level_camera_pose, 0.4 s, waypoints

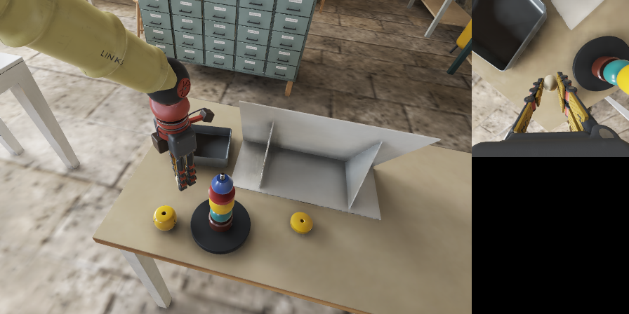R -104 533 402, 1 100 0, 62 0 -78, 29. Camera 604, 5 74 67, 100 -6 0
R474633351501600500562500422029

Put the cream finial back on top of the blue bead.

R488596337500600500559500419021
